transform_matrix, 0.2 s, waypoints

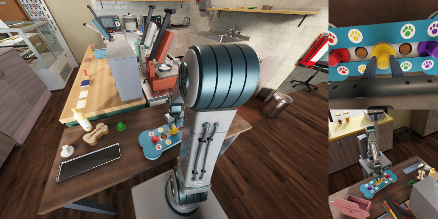R 363 -98 84, 0 0 -100, 11 -99 0, 29. Base. Camera -1 118 638, 66 -28 -69, -39 -92 0
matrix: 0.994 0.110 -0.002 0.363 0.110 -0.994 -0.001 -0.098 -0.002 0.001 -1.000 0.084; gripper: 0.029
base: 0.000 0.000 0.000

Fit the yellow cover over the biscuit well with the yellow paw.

matrix: 0.993 0.115 0.000 0.363 0.115 -0.993 -0.001 -0.098 -0.001 0.001 -1.000 0.084; gripper: 0.000
